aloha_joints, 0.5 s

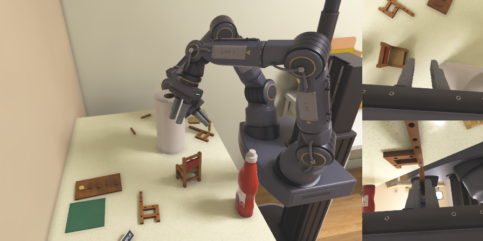R joints -27 40 -46 105 34 93 18, 323 -133 57, -57 59 -57, -72 -69 0, 8. L joints -35 26 7 86 -42 74 75, 485 42 207, 38 17 -91, 41 -91 0, 27. Torso joints 499. Base. Camera 617 814 686, -16 -83 -53, -98 20 -2
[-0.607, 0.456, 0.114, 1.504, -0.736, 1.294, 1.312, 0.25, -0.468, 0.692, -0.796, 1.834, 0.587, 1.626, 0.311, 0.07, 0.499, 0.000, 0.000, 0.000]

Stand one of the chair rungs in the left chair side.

[-0.607, 0.456, 0.114, 1.504, -0.736, 1.294, 1.312, 0.25, -0.452, 0.717, -0.786, 1.840, 0.595, 1.599, 0.289, 0.00, 0.499, 0.000, 0.000, 0.000]
